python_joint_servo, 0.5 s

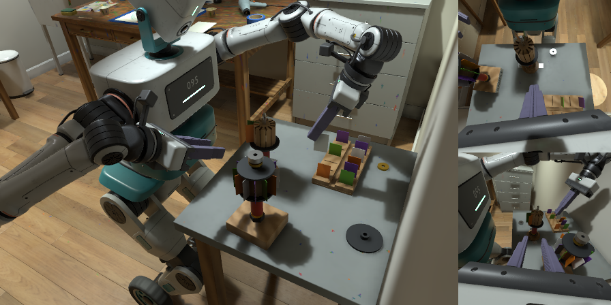R joints 145 97 -117 137 -44 62 -32, 306 -158 184, 21 81 -54, 97 -25 0, 36. L joints 113 4 -107 46 -42 111 -126, 469 46 144, -42 -7 -91, -17 99 0, 0. Torso joints 200. Base. Camera 686 -653 652, -44 65 -61, 86 51 -7
right.servo_j([2.526, 1.687, -2.038, 2.398, -0.773, 1.089, -0.550])
right.gripper.move(0.036)
left.servo_j([1.978, 0.067, -1.875, 0.810, -0.740, 1.932, -2.191])
left.gripper.move(0.000)
torso.move(0.200)
base.move(0.000, 0.000, 0.000)

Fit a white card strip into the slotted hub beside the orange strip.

right.servo_j([2.526, 1.687, -2.038, 2.400, -0.774, 1.088, -0.548])
left.servo_j([2.216, 0.081, -1.844, 1.018, -0.471, 1.698, -1.449])
